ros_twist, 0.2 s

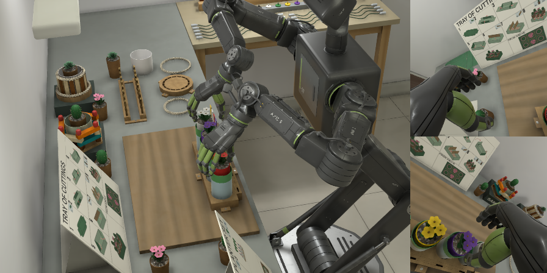R 418 -25 229, 0 -3 -100, 99 -13 0, 66, tips 15 6 125, 21 87 125, 4 87 126, -12 88 122, -27 89 109. L 451 256 264, 1 0 -100, -95 -30 -1, 66, tips 15 -6 125, 21 -87 126, 4 -88 126, -12 -88 122, -27 -89 109. Base. Camera 707 1524 1301, -14 -80 -59, -98 20 -4

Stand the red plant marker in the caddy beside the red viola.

right_twist: {linear: {x: -0.001, y: 0.000, z: 0.014}, angular: {x: 0.00, y: 0.00, z: 0.00}}
right_gripper: {position: 0.066}
right_thumb: {thumb_x: 0.000, thumb_y: 0.000, thumb_z: 0.000}
right_index: {index_x: 0.000, index_y: 0.000, index_z: 0.000}
right_middle: {middle_x: 0.000, middle_y: 0.000, middle_z: 0.000}
right_ring: {ring_x: 0.000, ring_y: 0.000, ring_z: 0.000}
right_little: {little_x: 0.000, little_y: 0.000, little_z: 0.000}
left_twist: {linear: {x: 0.000, y: 0.000, z: 0.000}, angular: {x: 0.00, y: 0.00, z: 0.00}}
left_gripper: {position: 0.066}
left_thumb: {thumb_x: 0.000, thumb_y: 0.000, thumb_z: 0.000}
left_index: {index_x: 0.000, index_y: 0.000, index_z: 0.000}
left_middle: {middle_x: 0.000, middle_y: 0.000, middle_z: 0.000}
left_ring: {ring_x: 0.000, ring_y: 0.000, ring_z: 0.000}
left_little: {little_x: 0.000, little_y: 0.000, little_z: 0.000}
cmd_vel: {linear: {x: 0.000, y: 0.000}, angular: {z: 0.00}}
